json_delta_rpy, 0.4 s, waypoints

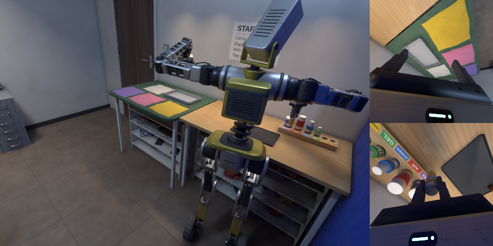R 444 -281 963, 0 0 -100, -74 67 0, 28. L 409 520 1143, 27 15 -95, -50 87 0, 110. Base. Camera -879 -68 1451, 81 35 -47, 42 -90 6

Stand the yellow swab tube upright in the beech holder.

{"right": {"position": {"x": 17.6, "y": -162.9, "z": 17.6}, "rotation": {"roll": -0.2, "pitch": 0.0, "yaw": 0.0}, "grip": 0.22}, "left": {"position": {"x": -0.1, "y": 0.0, "z": 0.0}}, "base": {"forward": -0.2, "left": 0.0, "turn_left": 0.0}}
